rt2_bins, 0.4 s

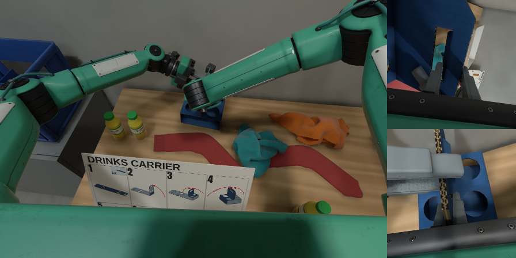R 636 -19 135, 64 -10 -76, -18 -98 -2, 6. L 656 -25 189, -14 -89 -43, -7 -42 91, 29. Base. Camera 128 4 681, 55 2 -83, 3 -100 0

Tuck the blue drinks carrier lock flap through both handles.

0 126 112 136 154 124 128 255 125 107 138 99 134 128 252 128 128 128
